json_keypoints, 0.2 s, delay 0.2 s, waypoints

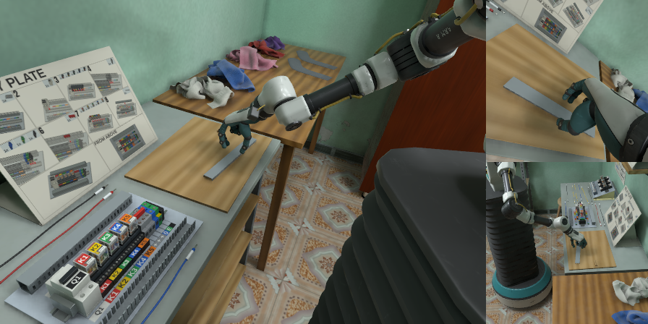R 304 -570 829, 0 0 -100, 86 -52 0, 41, tips 15 18 124, 24 75 126, 6 75 125, -10 40 66, -22 39 60. Base. Camera 355 210 1322, -9 -81 -57, -99 3 11
{"arm": {"points": [303.4, -570.0, 949.3, 277.4, -553.7, 829.2, 329.9, -585.5, 829.3], "thumb": [14.7, 18.4, 124.1], "index": [24.0, 74.7, 125.6], "middle": [6.4, 74.8, 124.8], "ring": [-9.8, 40.4, 66.0], "little": [-21.5, 38.6, 59.9]}, "base": [0.0, 0.0, 0.000]}

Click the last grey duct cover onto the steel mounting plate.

{"arm": {"points": [304.0, -570.1, 948.7, 277.7, -554.0, 828.6, 330.8, -586.1, 828.7], "thumb": [14.6, 18.5, 124.1], "middle": [6.4, 74.8, 124.9], "ring": [-9.8, 40.4, 66.2], "little": [-20.6, 38.7, 59.9]}, "base": [0.1, 0.0, 0.000]}
